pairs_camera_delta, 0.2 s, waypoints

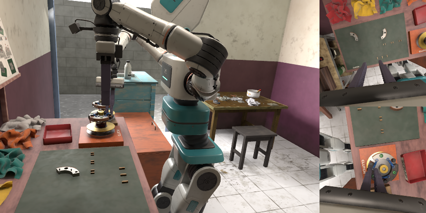R -250 23 1180, -7 99 15, -100 -7 -1, 10. L -160 -23 708, -7 96 29, -19 -29 94, 44. Base. Camera 1368, 7 -96 -29

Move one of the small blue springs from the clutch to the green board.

R: position x=+1 y=-2 z=-1 rotation rx=-4.6 ry=-0.6 rz=+0.0 grip=-10 | L: position x=+0 y=+0 z=+0 | base forward=+0 left=+0 turn_left=+0.0
